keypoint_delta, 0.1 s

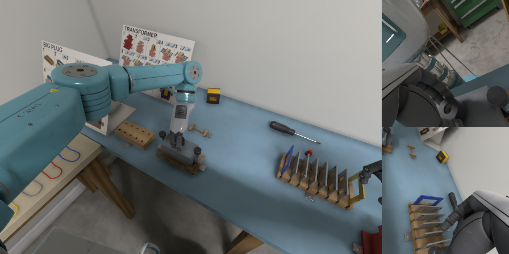R 412 385 157, 0 100 1, -26 -1 97, 18, tips 15 24 124, 15 70 125, 7 43 74. L -39 472 365, 0 100 0, 14 0 99, 30, tips 16 -25 124, 24 -70 125, 6 -70 125. Base. Head 15 48. Camera 577, 0 74 67, 100 0 0

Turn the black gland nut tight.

R500500500500500495498499504t500501500i500499500m500500500 L500500500498500486499500515t500486497i499506499m500507498 B500500500
